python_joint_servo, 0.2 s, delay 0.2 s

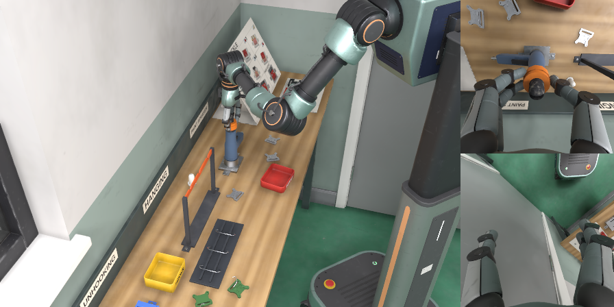R joints -12 104 113 -82 73 113, 409 -456 413, 0 0 -100, 0 100 0, 126, tips 0 -75 146, 12 74 147, -12 74 147. L joints 5 33 94 33 -98 -45, 441 420 186, 0 0 -100, -69 73 0, 34, tips 0 27 145, 12 -25 146, -12 -25 146. Torso joints 918. Base. Camera -872 1089 1233, 70 -35 -63, -46 -89 -1
right.servo_j([-0.217, 1.814, 1.970, -1.431, 1.277, 1.976])
right.gripper.move(0.126)
right.move_thumb(0.000, -0.075, 0.146)
right.move_index(0.012, 0.074, 0.147)
right.move_middle(-0.012, 0.074, 0.147)
left.servo_j([0.085, 0.581, 1.632, 0.582, -1.708, -0.779])
left.gripper.move(0.034)
left.move_thumb(0.000, 0.027, 0.145)
left.move_index(0.012, -0.025, 0.146)
left.move_middle(-0.012, -0.025, 0.146)
torso.move(0.918)
base.move(0.000, 0.000, 0.000)

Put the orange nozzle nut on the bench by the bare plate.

right.servo_j([-0.219, 1.817, 1.970, -1.429, 1.274, 1.976])
left.servo_j([0.085, 0.584, 1.631, 0.589, -1.704, 0.124])
left.gripper.move(0.020)
left.move_thumb(0.000, 0.004, 0.137)
left.move_index(0.012, -0.009, 0.141)
left.move_middle(-0.012, -0.008, 0.141)
